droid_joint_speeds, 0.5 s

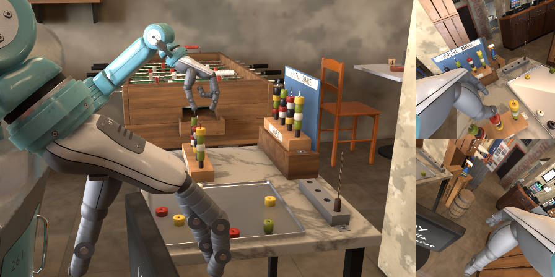R joints 162 79 -89 116 100 -104 39, 431 -369 231, 0 0 -100, 100 0 0, 96, tips 15 -12 123, 21 106 124, 4 106 125. L joints 114 77 -56 98 97 -86 34, 542 388 187, 2 -37 -93, -100 -6 0, 18, tips 15 -24 124, 15 -70 125, 6 -43 71. Torso joints 119. Base. Camera 457 -692 447, 9 95 -31, 100 -9 -1

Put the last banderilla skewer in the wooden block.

[0.00, 0.00, 0.00, 0.00, 0.00, 0.00, 0.00, 0.00, 0.000, 0.000, 0.000, 0.000, 0.000, 0.000, 0.000, 0.000, 0.000, -0.02, -0.54, -0.11, 0.06, -0.50, 0.03, 0.68, 0.82, 0.000, 0.000, 0.000, 0.000, 0.002, 0.001, 0.000, 0.000, 0.004, 0.000, 0.000, 0.000, 0.000]
